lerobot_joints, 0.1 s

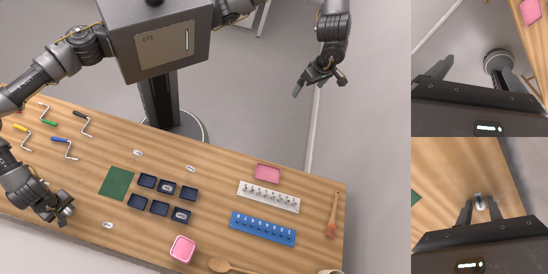R joints 92 68 -123 89 -58 1 -97, 431 -562 13, 0 0 -100, 47 -88 0, 34. L joints -29 132 23 113 -63 28 139, 441 453 292, 0 0 -100, 0 -100 0, 110. Torso joints 768. Base. Camera 818 -209 1100, -38 23 -89, 42 91 6
{"right_j1.pos": 91.6, "right_j2.pos": 68.3, "right_j3.pos": -123.4, "right_j4.pos": 89.5, "right_j5.pos": -58.0, "right_j6.pos": 0.9, "right_j7.pos": -96.7, "right_grip.pos": 31, "left_j1.pos": -28.7, "left_j2.pos": 131.9, "left_j3.pos": 22.7, "left_j4.pos": 113.2, "left_j5.pos": -62.7, "left_j6.pos": 27.6, "left_j7.pos": 138.9, "left_grip.pos": 100, "t1.pos": 768.1, "forward.pos": 0.0, "left.pos": 0.0, "turn_left.pos": 0.0}

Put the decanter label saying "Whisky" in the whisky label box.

{"right_j1.pos": 91.5, "right_j2.pos": 68.3, "right_j3.pos": -123.4, "right_j4.pos": 89.3, "right_j5.pos": -57.9, "right_j6.pos": 1.0, "right_j7.pos": -96.7, "right_grip.pos": 31, "left_j1.pos": -28.7, "left_j2.pos": 131.9, "left_j3.pos": 22.7, "left_j4.pos": 113.2, "left_j5.pos": -62.7, "left_j6.pos": 27.6, "left_j7.pos": 138.9, "left_grip.pos": 100, "t1.pos": 767.9, "forward.pos": 0.0, "left.pos": 0.0, "turn_left.pos": 0.0}
